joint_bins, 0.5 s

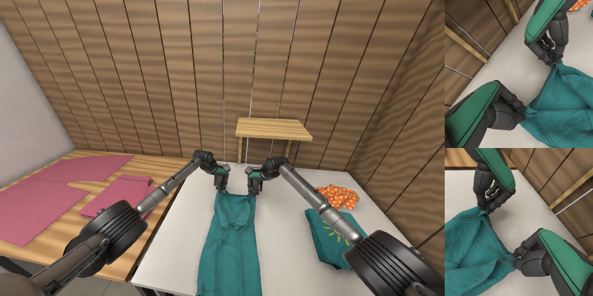R joints 57 10 -46 54 47 -67 2, 614 -47 865, -22 2 -97, 87 46 -19, 0, tips 15 42 125, 22 54 127, 2 48 126, -13 47 122, -28 49 109. L joints 56 14 -42 54 49 -68 -5, 620 99 864, -23 -1 -97, -86 48 20, 0, tips 14 -39 125, 22 -52 126, 1 -50 126, -13 -47 122, -27 -49 109. Torso joints 312. Base. Camera 118 14 1392, 85 13 -50, 15 -99 -1

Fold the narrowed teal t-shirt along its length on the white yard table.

140 108 128 76 132 142 107 0 128 128 128 128 128 128 128 128 128 128 128 128 128 128 128 140 110 128 80 131 142 107 0 128 128 128 128 128 128 128 128 128 128 128 128 128 128 128 128 128 128 128
